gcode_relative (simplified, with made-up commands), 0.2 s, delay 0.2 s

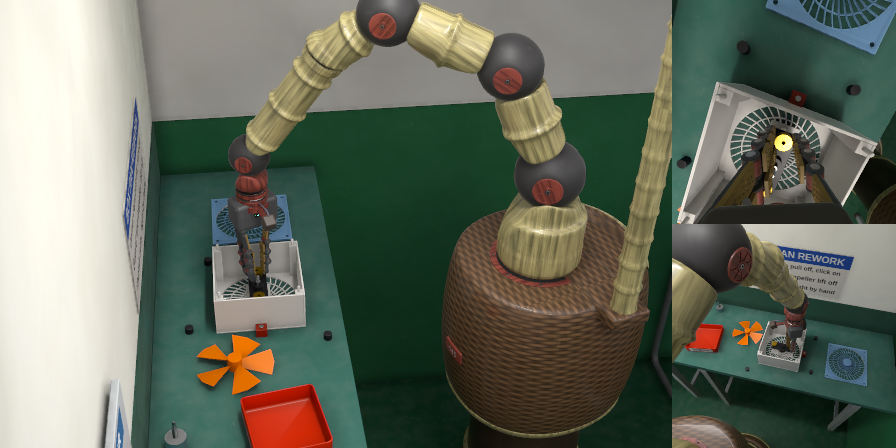R 499 -335 62, -1 0 -100, -99 -14 0, 22. Base. Camera 962 1227 1344, -31 -75 -59, -92 38 0

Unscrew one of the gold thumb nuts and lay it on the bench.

G91 G1 X0.0 Y0.0 Z0.0 A-0.1 B0.0 C-20.9 S37.1
